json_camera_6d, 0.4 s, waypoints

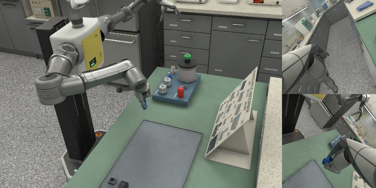R 16 48 1379, 21 82 54, 9 -56 82, 6, tips 16 35 134, 17 66 135, 7 49 68, -11 46 60. L 197 -512 1937, 6 83 56, -100 8 -1, 104, tips 9 10 133, 25 -112 135, 7 -113 135, -11 -113 131. Base. Camera 954, -7 -82 -56
{"right": {"position": [0.016, 0.048, 1.379], "rotation": [-0.973, 0.129, 0.193, 0.088, -0.563, 0.822], "gripper": 0.006, "thumb": [0.016, 0.035, 0.134], "index": [0.017, 0.066, 0.135], "middle": [0.007, 0.049, 0.068], "ring": [-0.011, 0.046, 0.060]}, "left": {"position": [0.197, -0.512, 1.937], "rotation": [0.051, 0.559, -0.828, -0.997, 0.078, -0.009], "gripper": 0.104, "thumb": [0.009, 0.010, 0.133], "index": [0.025, -0.112, 0.135], "middle": [0.007, -0.113, 0.135], "ring": [-0.011, -0.113, 0.131]}, "base": [0.000, 0.000, 0.000]}

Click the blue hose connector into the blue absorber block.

{"right": {"position": [0.072, -0.033, 1.491], "rotation": [-0.971, 0.134, 0.197, 0.087, -0.569, 0.818], "gripper": 0.000, "thumb": [0.018, 0.062, 0.124], "index": [0.022, 0.039, 0.123], "middle": [0.007, 0.049, 0.068], "ring": [-0.011, 0.045, 0.061]}, "left": {"position": [0.198, -0.512, 1.938], "rotation": [0.051, 0.557, -0.829, -0.997, 0.078, -0.009], "gripper": 0.104, "thumb": [0.009, 0.010, 0.133], "index": [0.025, -0.112, 0.135], "middle": [0.007, -0.113, 0.135], "ring": [-0.011, -0.113, 0.131]}, "base": [0.000, 0.000, 0.000]}
